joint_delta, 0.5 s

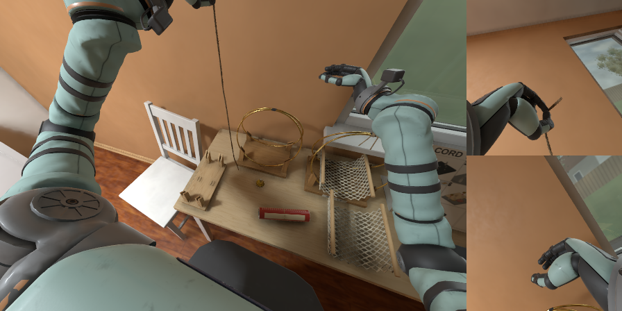R joints 47 20 -15 103 49 -53 102, 579 -11 1262, 25 96 -10, 97 -24 9, 19, tips 13 24 105, 17 55 105, 3 55 106. L joints 41 67 7 133 55 -60 84, 457 228 1428, 78 -51 -36, -48 -13 -87, 0, tips 15 -33 91, 16 -43 92, 5 -38 53. Torso joints 339. Base. Head 24 49. Camera 85 33 1464, 57 27 -78, 40 -91 -2

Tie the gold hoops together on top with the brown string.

R500500500500501500500499t500500500i500500500m500499500 L683489418398431391551501t501493496i502507496m500500500 B500500500
